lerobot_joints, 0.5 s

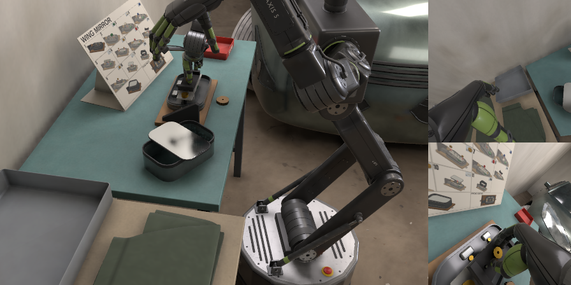R joints 103 31 -122 107 -99 99 -19, 437 -231 914, 0 -1 -100, 5 -100 1, 29, tips 15 25 124, 24 69 125, 6 69 125, -10 40 66, -22 39 59. L joints 126 55 -68 75 84 -110 19, 459 383 1352, 0 0 -100, -100 0 0, 96, tips 15 12 123, 21 -106 124, 4 -106 125, -13 -107 122, -28 -104 102. Torso joints 429. Base. Camera 480 1217 1791, -7 -77 -63, -100 9 1
{"right_j1.pos": 102.9, "right_j2.pos": 31.5, "right_j3.pos": -121.5, "right_j4.pos": 107.4, "right_j5.pos": -98.7, "right_j6.pos": 98.7, "right_j7.pos": -18.7, "right_grip.pos": 30, "right_thumb_x.pos": 14.8, "right_thumb_y.pos": 24.9, "right_thumb_z.pos": 124.1, "right_index_x.pos": 23.6, "right_index_y.pos": 69.0, "right_index_z.pos": 125.3, "right_middle_x.pos": 5.8, "right_middle_y.pos": 68.9, "right_middle_z.pos": 125.1, "right_ring_x.pos": -10.2, "right_ring_y.pos": 39.9, "right_ring_z.pos": 66.2, "right_little_x.pos": -21.6, "right_little_y.pos": 39.4, "right_little_z.pos": 59.5, "left_j1.pos": 125.9, "left_j2.pos": 54.7, "left_j3.pos": -68.2, "left_j4.pos": 74.9, "left_j5.pos": 83.7, "left_j6.pos": -109.9, "left_j7.pos": 19.1, "left_grip.pos": 100, "left_thumb_x.pos": 15.1, "left_thumb_y.pos": 12.0, "left_thumb_z.pos": 123.1, "left_index_x.pos": 21.1, "left_index_y.pos": -105.7, "left_index_z.pos": 124.2, "left_middle_x.pos": 4.0, "left_middle_y.pos": -106.2, "left_middle_z.pos": 125.3, "left_ring_x.pos": -12.5, "left_ring_y.pos": -106.9, "left_ring_z.pos": 121.5, "left_little_x.pos": -28.1, "left_little_y.pos": -104.4, "left_little_z.pos": 102.2, "t1.pos": 429.2, "forward.pos": 0.0, "left.pos": 0.0, "turn_left.pos": 0.0}

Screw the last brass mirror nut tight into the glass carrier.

{"right_j1.pos": 106.3, "right_j2.pos": 50.0, "right_j3.pos": -126.2, "right_j4.pos": 127.9, "right_j5.pos": -133.6, "right_j6.pos": 76.5, "right_j7.pos": -67.6, "right_grip.pos": 23, "right_thumb_x.pos": 14.8, "right_thumb_y.pos": 28.9, "right_thumb_z.pos": 124.1, "right_index_x.pos": 23.6, "right_index_y.pos": 64.0, "right_index_z.pos": 125.3, "right_middle_x.pos": 6.8, "right_middle_y.pos": 63.9, "right_middle_z.pos": 125.1, "right_ring_x.pos": -10.2, "right_ring_y.pos": 39.8, "right_ring_z.pos": 66.2, "right_little_x.pos": -21.4, "right_little_y.pos": 39.5, "right_little_z.pos": 59.5, "left_j1.pos": 126.0, "left_j2.pos": 54.5, "left_j3.pos": -68.3, "left_j4.pos": 74.6, "left_j5.pos": 83.6, "left_j6.pos": -109.9, "left_j7.pos": 18.9, "left_grip.pos": 100, "left_thumb_x.pos": 15.1, "left_thumb_y.pos": 12.0, "left_thumb_z.pos": 123.1, "left_index_x.pos": 21.1, "left_index_y.pos": -105.7, "left_index_z.pos": 124.2, "left_middle_x.pos": 4.0, "left_middle_y.pos": -106.2, "left_middle_z.pos": 125.3, "left_ring_x.pos": -12.5, "left_ring_y.pos": -106.9, "left_ring_z.pos": 121.5, "left_little_x.pos": -28.1, "left_little_y.pos": -104.4, "left_little_z.pos": 102.2, "t1.pos": 428.6, "forward.pos": 0.0, "left.pos": 0.0, "turn_left.pos": 0.0}
